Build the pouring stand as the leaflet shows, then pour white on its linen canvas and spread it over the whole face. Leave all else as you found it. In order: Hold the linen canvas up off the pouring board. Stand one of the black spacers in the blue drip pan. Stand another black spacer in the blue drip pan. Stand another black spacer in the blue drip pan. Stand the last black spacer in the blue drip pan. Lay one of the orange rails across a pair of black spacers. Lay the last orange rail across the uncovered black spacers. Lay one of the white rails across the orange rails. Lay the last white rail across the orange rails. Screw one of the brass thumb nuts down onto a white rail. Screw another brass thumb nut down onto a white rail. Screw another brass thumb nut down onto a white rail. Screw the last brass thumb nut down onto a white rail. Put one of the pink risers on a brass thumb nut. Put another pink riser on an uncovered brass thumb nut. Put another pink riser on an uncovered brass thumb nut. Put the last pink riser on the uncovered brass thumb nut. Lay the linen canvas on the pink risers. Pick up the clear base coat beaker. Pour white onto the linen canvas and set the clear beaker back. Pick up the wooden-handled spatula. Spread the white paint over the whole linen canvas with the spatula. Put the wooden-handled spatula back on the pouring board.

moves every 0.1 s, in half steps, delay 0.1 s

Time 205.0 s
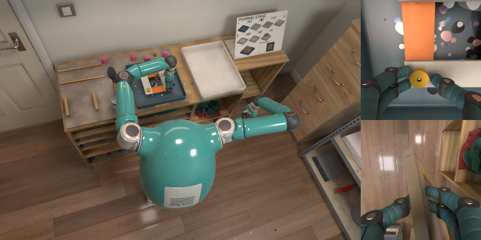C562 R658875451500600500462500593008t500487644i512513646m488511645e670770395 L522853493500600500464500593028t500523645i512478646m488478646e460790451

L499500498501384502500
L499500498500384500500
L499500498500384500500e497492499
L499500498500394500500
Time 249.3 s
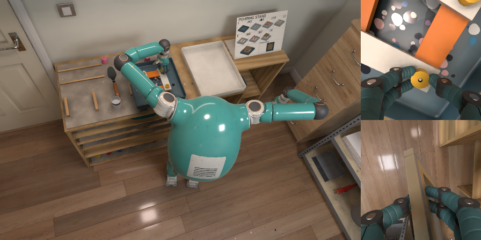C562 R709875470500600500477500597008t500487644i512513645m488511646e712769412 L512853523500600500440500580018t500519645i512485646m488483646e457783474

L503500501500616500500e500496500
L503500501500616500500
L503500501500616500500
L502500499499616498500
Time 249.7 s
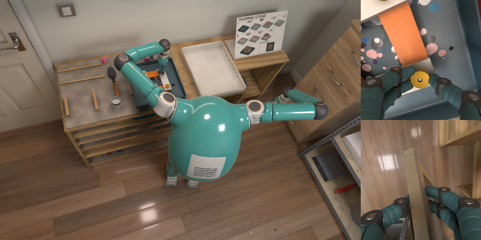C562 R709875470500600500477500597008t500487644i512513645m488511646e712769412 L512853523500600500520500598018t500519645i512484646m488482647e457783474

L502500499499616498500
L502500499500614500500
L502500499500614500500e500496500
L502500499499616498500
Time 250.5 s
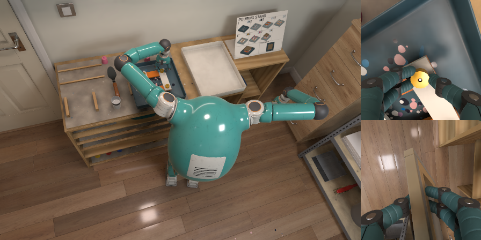C562 R709875470500600500477500597008t500487644i512513645m488511646e712770412 L512853523500600500595500468018t500519645i512484646m488482647e457784474

L500500500499616498500
L499500498501614497500
L499500498499614498500t500490496i500508497m500510496
L500500500500616500500e500496500
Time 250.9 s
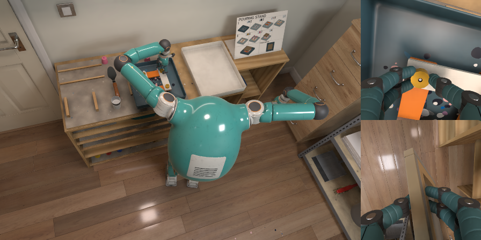C562 R709875470500600500477500597008t500487644i512513645m488511646e712770412 L512853523500600500539500408018t500519645i512485646m488483646e457784474

L500500500500616500500
L500500500499616498500t500489496m500509497
L498500501499608498500
L500500500500570500500
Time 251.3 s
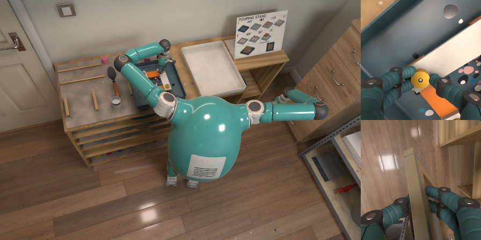C562 R709875470500600500477500597008t500487644i512513645m488511646e712770412 L512853523500600500458500409019t500520645i512485646m488483646e457784474

hold
L500500500500506500500t500488496m500510497
Lt500486495i500509497m500511496
Lt500485494i500510496m500512496
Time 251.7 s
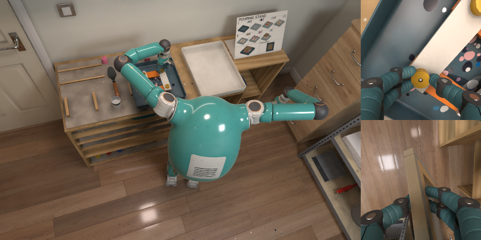C562 R709875470500600500477500597008t500487644i512513645m488511646e712770412 L512853522500600500440500420019t500520645i512485646m488483646e457785474

Lt500488496i500508497m500510497
L500498500500496500500t500496499i500503499m500503499
L500498500500494500500t500501500i500499500m500499500
L500498500500494500500t500502500i500498500m500498500
L500498500500492500500t500503500i500497500m500497500
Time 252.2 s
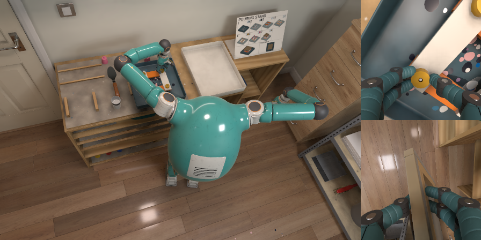C562 R709875470500600500477500597008t500487644i512513645m488511646e712770412 L512853523500600500441500419020t500521646i512484646m488482646e457785474

L500498500500484500500
L500500500500472500500
L500502500500438500500t500500499i500497500m500499500e499492498
L500502500500402500500t500499500i500497500m500499500
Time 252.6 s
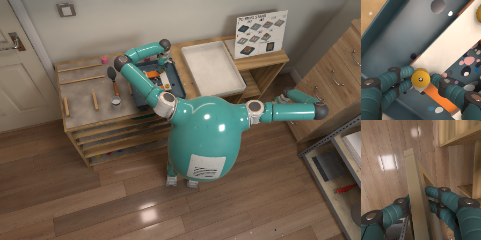C562 R709875470500600500477500597008t500487644i512513645m488511646e712770412 L512852523500600500452500412026t500523646i512482646m488479646e457785473

L501498502500386500500i500497500
L500502500500384500500t500500501
L500500500501384502500
L500500500501382502500
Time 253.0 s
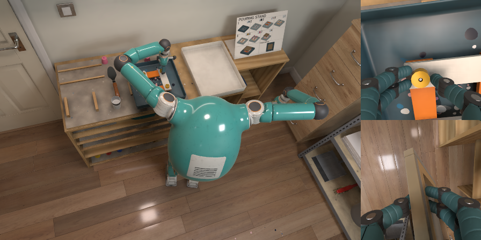C562 R709875470500600500477500597008t500487644i512513645m488511646e712769412 L512852523500600500526500404027t500523646i512479646m488479646e457784474

L501500502500382500500e503496503
L500500500500382500500t500500499
L498500501500382500500
L498500501500382500500
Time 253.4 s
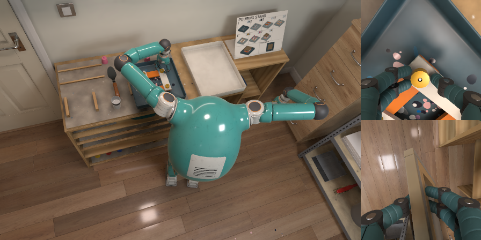C562 R709875470500600500477500597008t500487644i512513645m488511646e712770412 L512853523500600500590500457027t500523646i512478646m488478646e457784474

L498500501501384502500e503492501
L500500500501382502500
L501498502500384500500
L500502500500382500500
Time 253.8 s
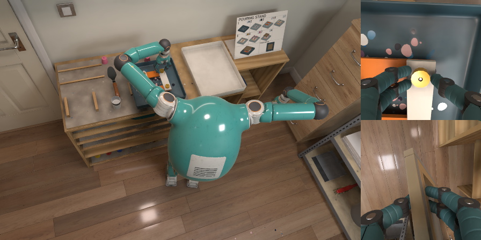C562 R709875470500600500477500597008t500487644i512513645m488511646e712769412 L512852523500600500591500541027t500523645i512478646m488478646e457783474

L498500501501382502500
L500500500501384502500
L500500500500384500500e500492500
L499500498500382500500
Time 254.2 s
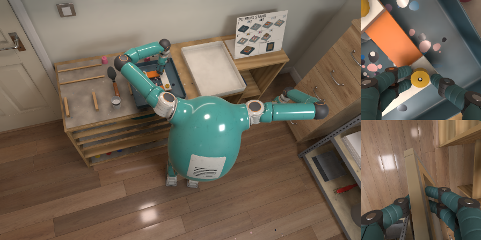C562 R709875470500600500477500597008t500487644i512513645m488511646e712769412 L512853523500600500529500596027t500523645i512478646m488478646e457784474

L497498499500384500500
L500498500500390500500
L500500500500430500500
hold
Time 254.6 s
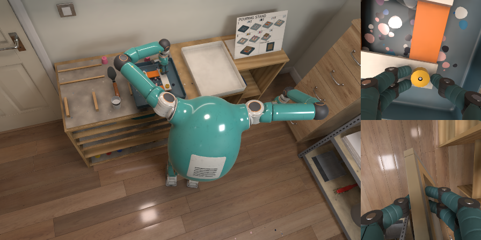C562 R709875470500600500477500597008t500487644i512513645m488511646e712770412 L512852523500600500448500585027t500523645i512478646m488478646e457783473

L499500498500496500500
hold
hold
L500502500500504500500t500497500i500504500m500504500
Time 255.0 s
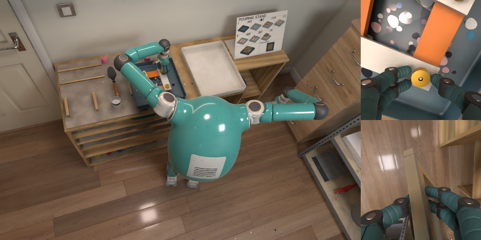C562 R709875470500600500477500597008t500487644i512513645m488511646e712770412 L512852523500600500438500578027t500523645i512478646m488478646e457783473

L500502500500506500500t500496500m500505500
L500502500500506500500i500504500
L500500500500508500500t500501500i500504500m500505500
L500500500500516500500i500501500m500501500
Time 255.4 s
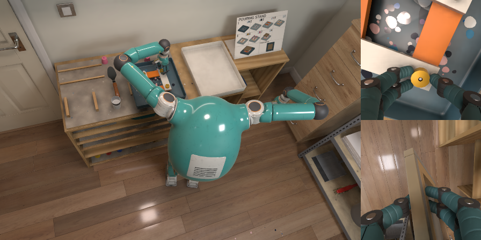C562 R709875470500600500477500597008t500487644i512513645m488511646e712770412 L512853523500600500440500580022t500521645i512481646m488482647e457783473

L500500500500528500500t500491497i500506498m500506498
L500502500500562500500t500481493i500513495m500513495
L501500502500596500500t500479492i500516494m500515494e503498503
L500500500500612500500
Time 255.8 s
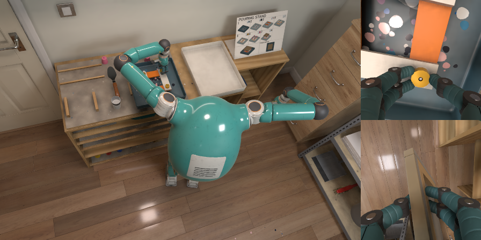C562 R709875470500600500477500597008t500487644i512513645m488511646e712770412 L512853523500600500463500593018t500519645i512483646m488484646e457783473

L500500500500616500500t500483493i500513495m500513495
L500500500500616500500t500485494i500512496
L500500500500616500500e500500500
L500500500500616500500
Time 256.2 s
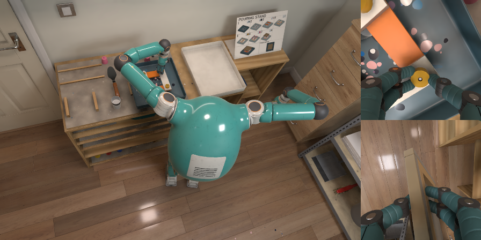C562 R709875470500600500477500597008t500487644i512513645m488511646e712770412 L512853523500600500543500590017t500518645i512483646m488485646e457784474

L500500500499616498500
L500500500499616498500
L501500502500612500500e500496500
L501500502500596500500
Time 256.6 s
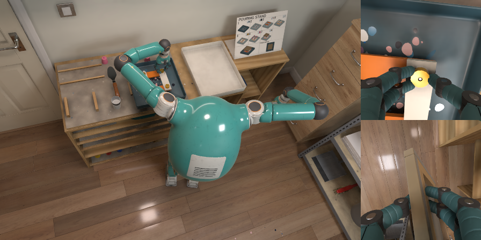C562 R709875470500600500477500597008t500487644i512513645m488511646e712770412 L512853523500600500596500527017t500519645i512483646m488485646e457784474

L501498502500576500500t500483493i500513495
L501500502499568498500t500481492i500515494m500515494
L501500502501566497500t500479490i500517493m500517493
L501498502502566499500t500478490m500518493
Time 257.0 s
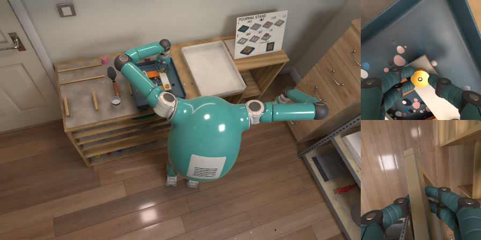C562 R709875470500600500477500597008t500487644i512513645m488511646e712770412 L512853523500600499594500466017t500518645i512484646m488485646e457784474

L501498502500566500500i500517493
L501500502500566500500
L501498502499566498500e499492498
L501498502499566498500
